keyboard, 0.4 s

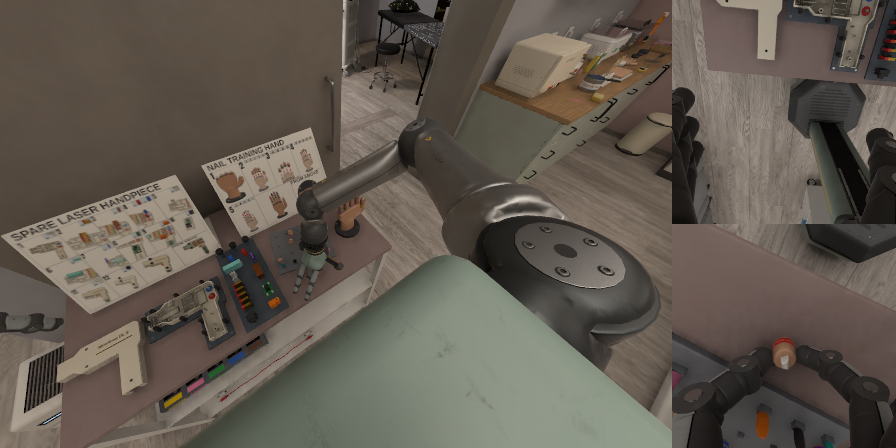R -63 722 338, -2 100 -4, -47 -4 -88, 15, tips 0 -17 145, 23 102 130, 0 16 146, -23 100 132. L -491 355 38, 0 100 0, 82 0 57, 126, tips 0 76 145, 23 -74 147, 0 -74 147, -23 -74 147. Base. Head -35 53. Camera 746, 0 80 60, 100 0 0

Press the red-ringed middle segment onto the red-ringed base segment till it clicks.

R> r23 q1 x15 thumb 0 4 -2 index 0 -8 6 middle 0 -7 -3 ring 0 -11 8
